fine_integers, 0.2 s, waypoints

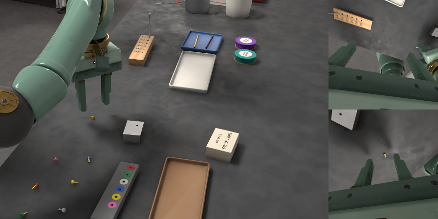R 472 34 45, -2 1 -100, -78 -63 1, 44. L 526 242 242, 0 0 -100, 0 -100 0, 110. Camera 679 -782 563, -6 84 -54, 100 9 3
47210,3391,4468,-28356,13498,281,4386,52602,24154,24212,31416,6,-18,11000

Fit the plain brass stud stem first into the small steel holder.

47185,3457,3910,-28928,12253,291,4386,52621,24151,24199,31415,5,-12,11000
